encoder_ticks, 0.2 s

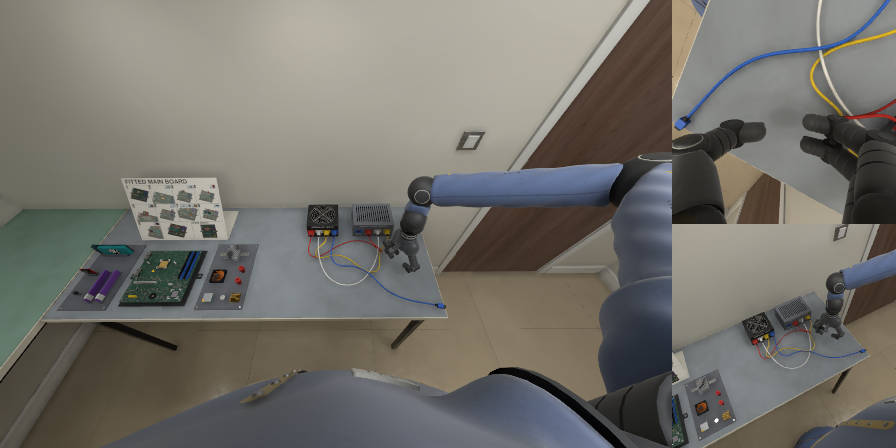R joints 80 48 -109 115 -70 -18 124, 598 -268 891, -1 -3 -100, 85 53 -2, 41, tips 0 -33 159, 15 31 160, -15 31 160. Torso joints 888. Base. Camera 134 -8 1698, 63 0 -77, -1 -100 0
2953,2595,813,3357,1247,1847,3454,41,0,-33,159,15,31,160,-15,31,160,888,0,0,2048

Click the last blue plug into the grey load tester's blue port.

2931,2667,817,3409,1265,1820,3639,41,0,-33,159,15,31,160,-15,31,160,888,0,0,2048
